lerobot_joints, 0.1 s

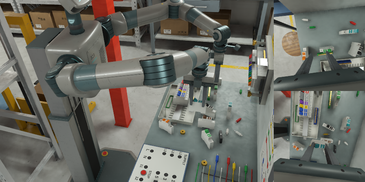R joints 109 14 -115 95 -72 69 -10, 597 -14 156, 0 0 -100, 99 -10 0, 44. L joints 95 39 -103 85 -86 81 42, 685 276 112, 0 0 -100, -5 -100 0, 58. Torso joints 769. Base. Camera 623 -989 977, -25 76 -61, 97 24 -9
{"right_j1.pos": 109.0, "right_j2.pos": 13.7, "right_j3.pos": -115.1, "right_j4.pos": 95.3, "right_j5.pos": -72.4, "right_j6.pos": 68.9, "right_j7.pos": -9.9, "right_grip.pos": 34, "left_j1.pos": 94.6, "left_j2.pos": 39.4, "left_j3.pos": -102.5, "left_j4.pos": 85.0, "left_j5.pos": -85.8, "left_j6.pos": 80.8, "left_j7.pos": 42.2, "left_grip.pos": 45, "t1.pos": 768.9, "forward.pos": 0.0, "left.pos": 0.0, "turn_left.pos": 0.0}

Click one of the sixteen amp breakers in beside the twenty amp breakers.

{"right_j1.pos": 110.2, "right_j2.pos": 8.4, "right_j3.pos": -114.2, "right_j4.pos": 99.0, "right_j5.pos": -72.1, "right_j6.pos": 66.9, "right_j7.pos": -1.7, "right_grip.pos": 24, "left_j1.pos": 94.7, "left_j2.pos": 39.4, "left_j3.pos": -102.5, "left_j4.pos": 85.0, "left_j5.pos": -85.8, "left_j6.pos": 80.8, "left_j7.pos": 42.2, "left_grip.pos": 45, "t1.pos": 768.6, "forward.pos": 0.0, "left.pos": 0.1, "turn_left.pos": 0.0}
